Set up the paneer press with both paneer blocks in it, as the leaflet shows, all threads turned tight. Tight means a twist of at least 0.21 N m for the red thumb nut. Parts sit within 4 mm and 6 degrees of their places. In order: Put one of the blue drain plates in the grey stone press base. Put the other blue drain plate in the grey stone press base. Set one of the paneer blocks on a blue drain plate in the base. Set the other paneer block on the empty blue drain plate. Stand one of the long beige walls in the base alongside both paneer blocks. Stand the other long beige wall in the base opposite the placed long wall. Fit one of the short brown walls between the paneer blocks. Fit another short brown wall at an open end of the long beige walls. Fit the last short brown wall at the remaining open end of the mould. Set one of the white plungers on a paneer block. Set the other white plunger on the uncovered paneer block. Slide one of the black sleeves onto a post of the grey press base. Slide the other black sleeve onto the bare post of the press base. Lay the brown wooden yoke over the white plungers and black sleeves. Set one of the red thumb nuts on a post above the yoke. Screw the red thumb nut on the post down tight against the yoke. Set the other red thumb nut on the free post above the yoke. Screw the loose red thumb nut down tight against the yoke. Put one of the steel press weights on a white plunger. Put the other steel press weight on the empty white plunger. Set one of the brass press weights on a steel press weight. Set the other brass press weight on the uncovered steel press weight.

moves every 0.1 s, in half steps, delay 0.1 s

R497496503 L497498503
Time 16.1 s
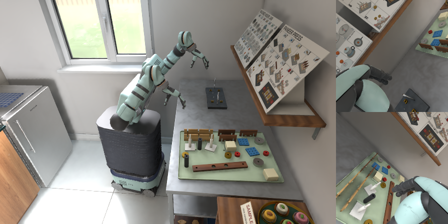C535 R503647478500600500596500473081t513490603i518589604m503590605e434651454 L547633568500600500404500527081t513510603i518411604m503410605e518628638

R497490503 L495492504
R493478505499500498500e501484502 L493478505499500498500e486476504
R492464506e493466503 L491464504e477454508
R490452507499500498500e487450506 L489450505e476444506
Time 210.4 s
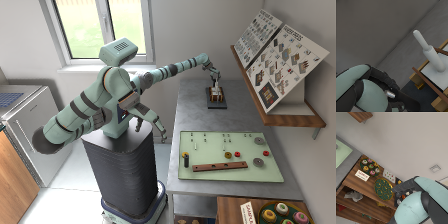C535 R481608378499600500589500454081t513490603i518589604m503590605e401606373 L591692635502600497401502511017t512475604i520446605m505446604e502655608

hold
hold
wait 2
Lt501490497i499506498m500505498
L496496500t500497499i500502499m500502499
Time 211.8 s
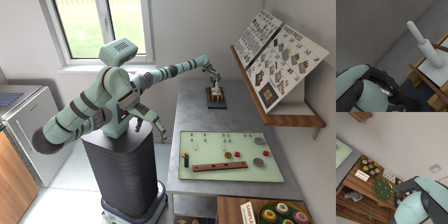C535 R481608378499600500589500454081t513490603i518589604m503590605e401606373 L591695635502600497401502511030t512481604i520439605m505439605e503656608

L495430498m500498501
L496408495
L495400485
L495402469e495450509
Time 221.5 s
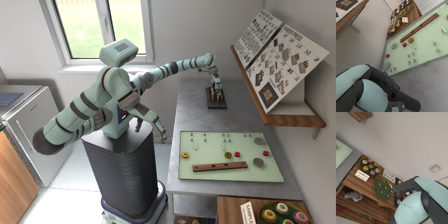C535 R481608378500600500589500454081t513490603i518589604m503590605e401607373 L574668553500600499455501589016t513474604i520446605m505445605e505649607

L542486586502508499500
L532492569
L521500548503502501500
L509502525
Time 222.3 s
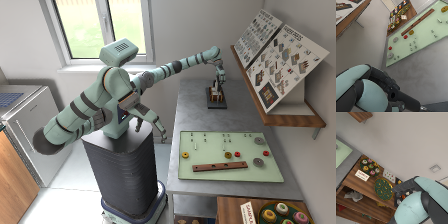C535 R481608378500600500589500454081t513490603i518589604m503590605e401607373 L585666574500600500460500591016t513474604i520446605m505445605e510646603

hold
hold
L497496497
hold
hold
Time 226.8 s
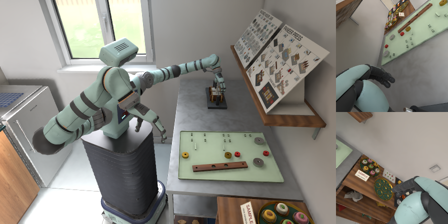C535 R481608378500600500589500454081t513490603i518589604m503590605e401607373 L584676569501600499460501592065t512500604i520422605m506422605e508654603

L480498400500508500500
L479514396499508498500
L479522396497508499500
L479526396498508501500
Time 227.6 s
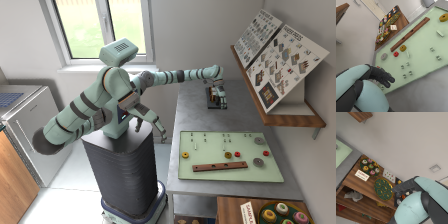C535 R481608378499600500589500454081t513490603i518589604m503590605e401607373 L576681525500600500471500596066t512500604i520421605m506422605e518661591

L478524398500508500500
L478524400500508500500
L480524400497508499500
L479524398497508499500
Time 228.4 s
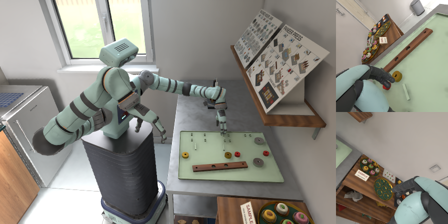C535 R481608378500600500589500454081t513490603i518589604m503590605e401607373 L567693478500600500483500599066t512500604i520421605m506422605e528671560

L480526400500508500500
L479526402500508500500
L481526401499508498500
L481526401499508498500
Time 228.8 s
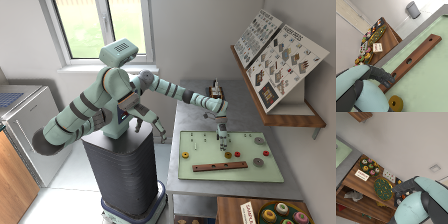C535 R481609377500600500589500454081t513490603i518589604m503590605e401607373 L563699455499600501489499599066t512500604i520421605m506422605e527673540

L481526406499508498500
L484526428
L490524452497502499500
L495512478
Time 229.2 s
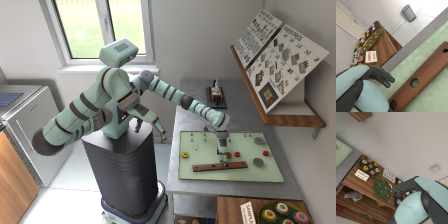C535 R480609377500600500589500454081t513490603i518589604m503590605e401607373 L559706434500600501495499600066t512500604i520421605m506422605e524671520

hold
L500498504
hold
L499498503t500496500i500504500m500503500
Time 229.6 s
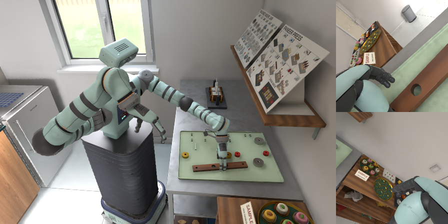C535 R480608378500600500589500454081t513490603i518589604m503590605e401607373 L559708431500600500495500600066t512500604i520421605m506422605e522670517

L500506504t500494500i500506500m500505500
L501516506i500506500m500505500
L501516506t500495500i500506500m500505500
L498512505t500495500i500506500m500505500
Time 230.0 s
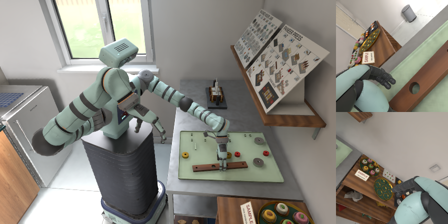C535 R480609377500600500589500454081t513490603i518589604m503590605e401607373 L559710431500600500495500600056t512495604i520427605m506426605e522671517

L498510505t500495500i500505500m500505500
L499506503t500495500i500505500m500505500
L499502503t500495500i500505500m500505500
Lt500496500i500505500m500505500
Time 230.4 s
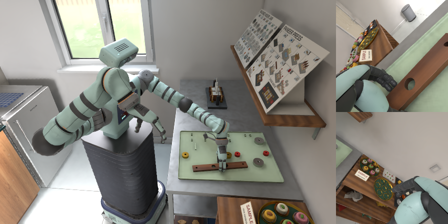C535 R480609377500600500589500454081t513490603i518589604m503590605e401607373 L559713432500600500495500600045t512490604i520433605m506432605e521672517

Lt500496500i500505500m500505500
Lt500496500i500505500m500505500
Lt500496500i500499500m500505500
Lt500501500m500505500
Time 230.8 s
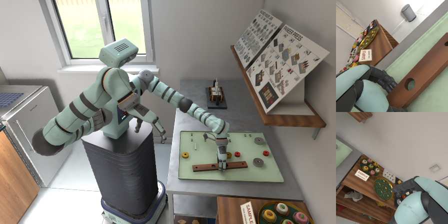C535 R480609377500600500589500454081t513490603i518589604m503590605e401607373 L559713432500600500495500600035t512485604i520439605m505438605e521673517

Lt501495499i499503499m500502499
Lt501484497i499509499m500506498
Lt502474493i499514497m499510496
Lt502473492i499513497m499512495
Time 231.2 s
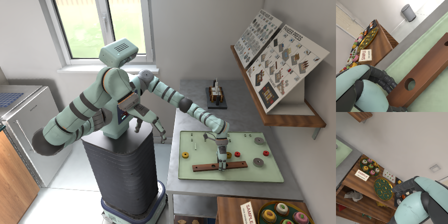C535 R480609377500600500589500454081t513490603i518589604m503590605e401607373 L559713432500600500495500600031t513483604i520440605m505440605e521673517

Lt502473492i498514496m499514495
hold
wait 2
L498496505
hold
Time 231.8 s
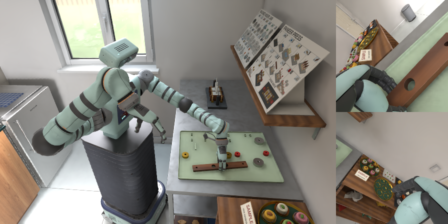C535 R480609377500600500589500454081t513490603i518589604m503590605e401607373 L559713432500600500495500600030t512483604i519440605m505440605e521673517

L498496505
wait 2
Lt504473492i499514497m500513496
Lt505473492
hold
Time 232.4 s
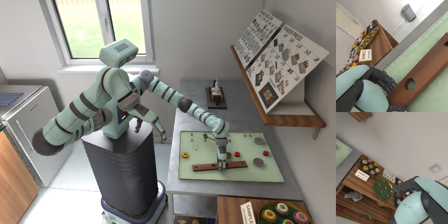C535 R480609377500600500589500454081t513490603i518589604m503590605e401607373 L559713432500600500495500600030t513483604i520440605m505440605e521673518

hold
hold
Lt502473491
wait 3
L500474509
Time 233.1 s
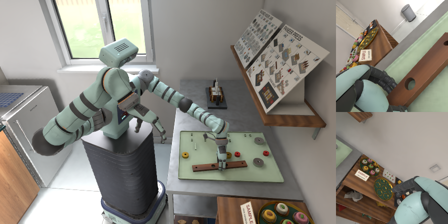C535 R480609377500600500589500454081t513490603i518589604m503590605e401607373 L559713432500600500495500600030t513483604i520440605m506441605e521673518

L502454519500498500500
L507444545500492500500
L510440574500484500500
L514444592500478500500
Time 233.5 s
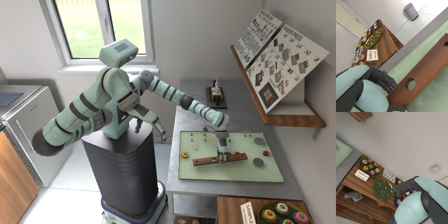C535 R480609377500600500589500454081t513490603i518589604m503590605e401607373 L560704439501600500491500600030t513483604i520440605m506440605e524672523

L516452602501476502500
L517458604501476502500
L517460604501476502500
L517460604501476502500
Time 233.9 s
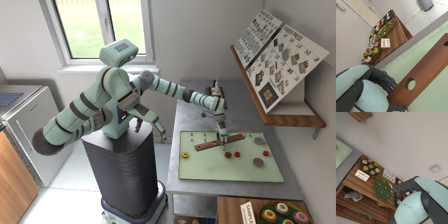C535 R481608378500600500589500454081t513490603i518589604m503590605e401607373 L564694461501600500473500596030t513483604i520440605m506440605e528672544

L517460604501476502500
L517460604501476502500
L517462604500476500500e489480579
L517462604500476500500e483478577
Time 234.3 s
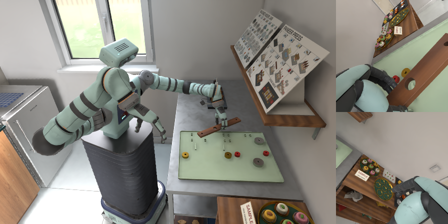C535 R481608378500600500589500454081t513490603i518589604m503590605e401607373 L568686483500600500455500590030t513483604i520440605m506440605e528668564

L517460604501476502500e482470573
L517460604503476501500
L517462604503476501500
L517460604500476500500
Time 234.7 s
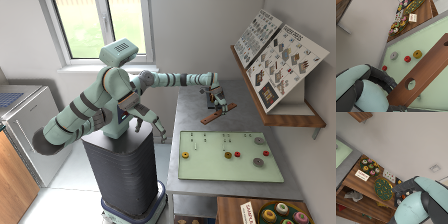C535 R481608378500600500589500454081t513490603i518589604m503590605e401607373 L572678506500600500440500580030t513483604i520440605m506440605e523662582

L515460605500476500500
L514460603501476502500e467464554
L516460602501476502500
L518460601502476499500
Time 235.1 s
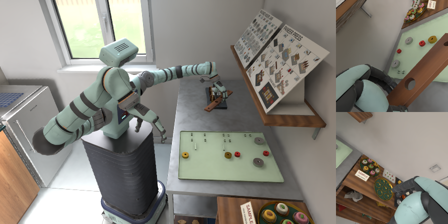C535 R481608378500600500589500454081t513490603i518589604m503590605e401607373 L575670529499600500426500567030t513483604i520440605m506440605e515653596

L516460602502476499500
L514462603502476499500e466468532
L516460602500476500500
L516460602501476502500
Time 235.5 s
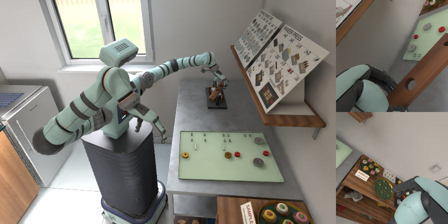C535 R481608378500600500589500454081t513490603i518589604m503590605e401607373 L580662552500600500415500553030t513483604i520440605m506440605e506644606

L516462602503476501500
L515462600502476499500
L513462601502476499500e488490507
L514464603502476499500
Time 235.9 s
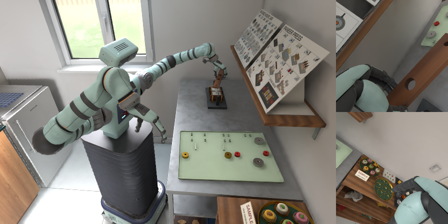C535 R481608378499600500589500454081t513490603i518589604m503590605e401607373 L584653574500600500407500537030t513483604i520440605m506440605e501638610

L515470605502474499500
L513492601503472501500
L512520593503474501500
L509556570502484499500
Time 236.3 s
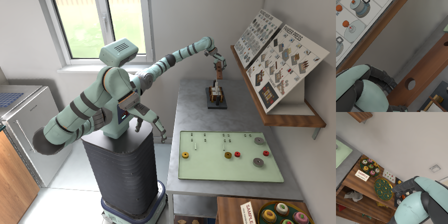C535 R481608378500600500589500454081t513490603i518589604m503590605e401607373 L587650597499600500402499518030t513483604i520440605m506440605e499637611

L506588543
L502600521
L498598505
L496578500
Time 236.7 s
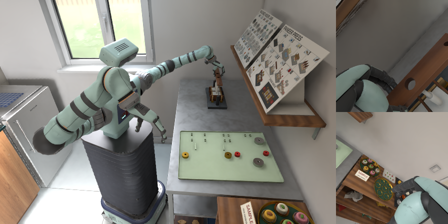C535 R481608378499600500589500454081t513490603i518589604m503590605e401607373 L589670605499600500401500513030t513483604i520440606m506440605e498648612

L496552500
L497524499
L497506497
hold
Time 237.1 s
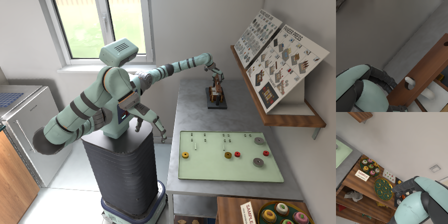C535 R481608378500600500589500454081t513490603i518589604m503590605e401607373 L589680605500600500401500513030t513483604i520440605m506440605e496655613

hold
hold
hold
L497494497
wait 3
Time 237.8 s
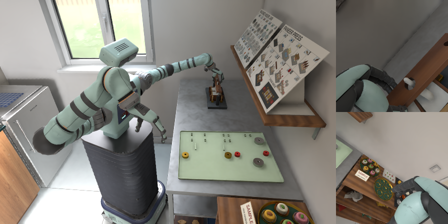C535 R481608378499600500589500454081t513490603i518589604m503590605e401607373 L589680605500600500401499513030t513483604i520440606m506440605e496655613

L495496498497498499500
L495498498
L496500500
L496500500
L497504499
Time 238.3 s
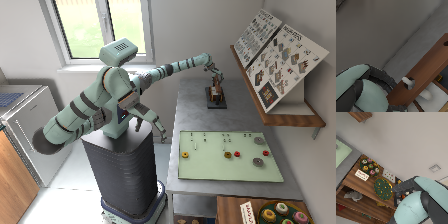C535 R481608378499600500589500454081t513490603i518589604m503590605e401607373 L588681605500600499401500512030t513483604i520440606m506440605e495656613

L497510499
L497516499
L497520499
L497520499
